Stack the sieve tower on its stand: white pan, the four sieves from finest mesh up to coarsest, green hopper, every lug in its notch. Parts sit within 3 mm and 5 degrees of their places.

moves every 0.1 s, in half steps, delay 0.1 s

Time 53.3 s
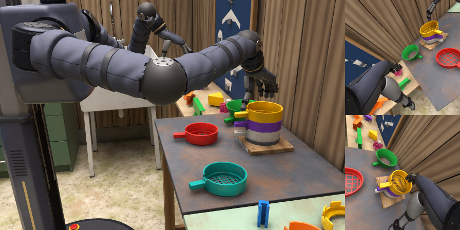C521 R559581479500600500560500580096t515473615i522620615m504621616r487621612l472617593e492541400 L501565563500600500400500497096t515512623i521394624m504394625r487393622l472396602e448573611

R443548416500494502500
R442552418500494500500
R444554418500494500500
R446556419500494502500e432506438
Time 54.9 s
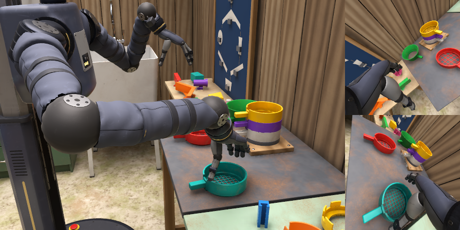C521 R531611437500600500554500584096t515473615i522620615m504621616r487621612l472617593e459547368 L501565563500600500400500497096t515512623i521394624m504394625r487393622l472396602e448573612

R500526500
R500516500
hold
hold
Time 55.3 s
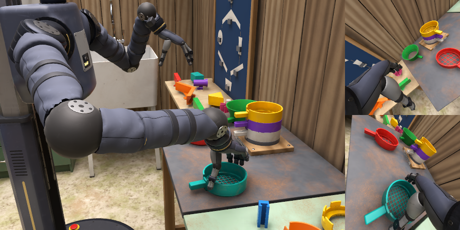C521 R530617437500600500554500584096t515473615i522620615m504621616r487621612l472617593e459550369 L501565563500600500400500497096t515512623i521394624m504394625r487393622l472396602e448573612

hold
Rt500505503i500496504m500495504r500497503l500495504
Ri500496503
Ri500494504m500495504r500496503l500495504
Rt500502501i500492504m500494503r500495503l500493505
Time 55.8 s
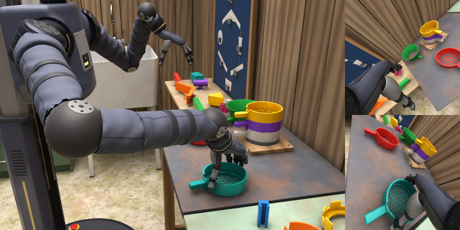C521 R530617437500600500554500584096t515478617i521616618m504616620r487618615l472609599e459550369 L501565563500600500400500497096t515512623i521394624m504394625r487393622l472396602e448573612

Ri500494503m500494503r500495503l500492505
Rt500501501i499500500m500494503r500495503
Rt500497498m500495503r500496503
Rt500502501i500499501m500499500r500494503l500503499
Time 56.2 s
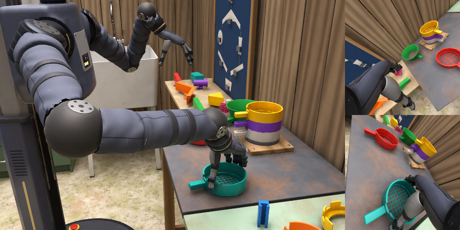C521 R531617437500600500554500584096t515478618i521613620m504611623r487612619l472602604e459550369 L501565563500600500400500497096t515512623i521394624m504394625r487393622l472396602e448573612

Rt500512504i500494503m500498500
Rt500522507i500489504m500496500
R500494500t500521506i500488504m500493501
R500486500t499517504i500487504m500491501r500496501
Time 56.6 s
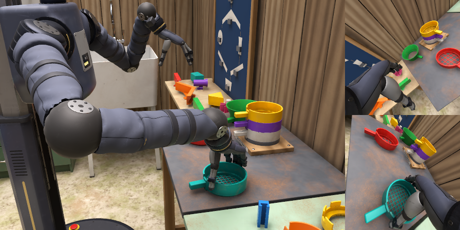C521 R530616437500600500554500584096t516483620i521613620m504612623r487609621l473603603e459549368 L501565563500600500400500497096t515512623i521394624m504394625r487393622l472396602e448573612

R504466503
R505442507t498516503i499487504m500490501r501495501
R511422518t497515503
R521410530500502500500
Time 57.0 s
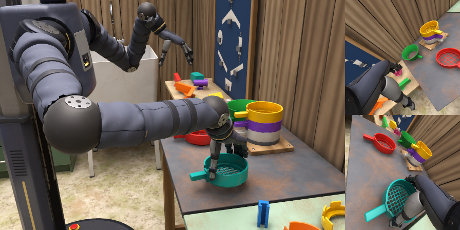C521 R532605439500600500554500584096t517484621i521613620m504613622r487609620l473603603e460546368 L501565563500600500400500497096t515512623i521394624m504394625r487393622l472396602e448573612

R528410546500506500500e539474518
R536416556500508500500t496514502i500486504m501489502
R544428567500506500500
R549440574500506500500
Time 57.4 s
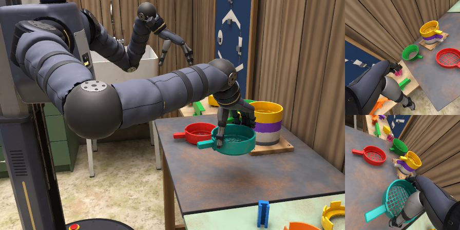C521 R538590448500600500557500582096t516484621i521612620m504613622r487609620l473603603e467543372 L501565563500600500400500497096t515512623i521394624m504394625r487393622l472396602e448573612

R554450580500508500500
R555458584500508500500t495513502
R556468588500508498500
R556476588500508498500
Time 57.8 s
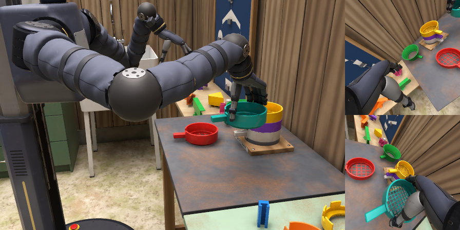C521 R551579468500600500562500578096t515485621i522612620m504613622r488609620l473603603e485541389 L501565563500600500400500497096t515512623i521394624m504394625r487393622l472396602e448573612

R558484589500506500500e555488586
R560490589500506500500t497512502r501494502e551484593
R558496589e541490593
R553504583500502498500e535494594
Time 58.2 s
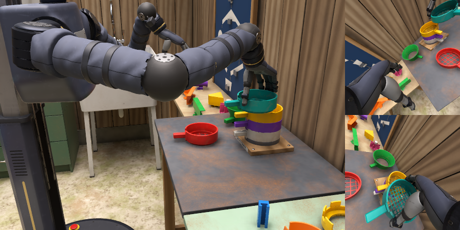C521 R562577485499600500565501576096t515484621i522612620m504613622r488609620l473603603e495538404 L501565563500600500400500497096t515512623i521394624m504394625r487393622l472396602e448573612

R545508572
R538512556
R527514538
R516514521t497511502i499486504m500488502r501493502
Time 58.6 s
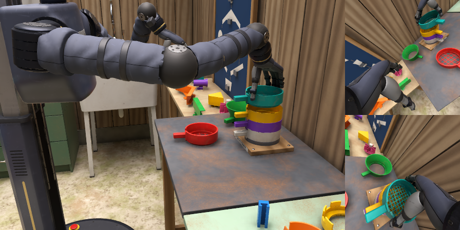C521 R572579500499600500566501575096t515484621i522612620m505613622r488609620l473603603e501538426 L501565563500600500400500497096t515512623i521394624m504394625r487393622l472396602e448573612

R506510509
hold
R500500500
hold
